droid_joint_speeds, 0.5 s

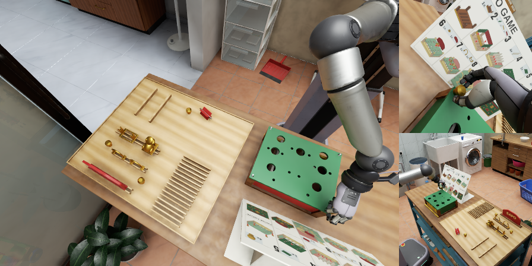R joints 112 43 40 104 53 45 -87, 548 -173 116, -2 0 -100, 98 -18 -2, 28, tips 12 19 105, 20 59 105, 6 60 105, -8 34 53. Torso joints 827. Base. Camera 722 -517 748, -46 -14 -88, -24 97 -3

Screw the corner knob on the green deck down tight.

[0.20, -0.13, -0.40, -0.17, 1.01, -0.79, -1.49, 0.65, 0.000, 0.000, 0.000, 0.000, 0.000, 0.000, 0.000, 0.000, 0.000, 0.000, 0.000, 0.005, -0.002, 0.000, 0.000, 0.000]
